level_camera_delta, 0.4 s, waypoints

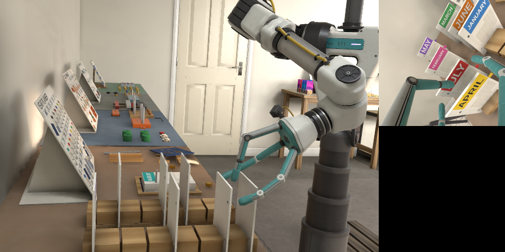R 88 249 797, -86 49 -17, 48 87 10, 108, tips 0 23 184, 69 39 200, -68 39 200. Base. Camera 1222, 1 19 98, 100 -6 0

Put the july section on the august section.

R485526497500500500499t500500500i500500500m499500500 B500500500
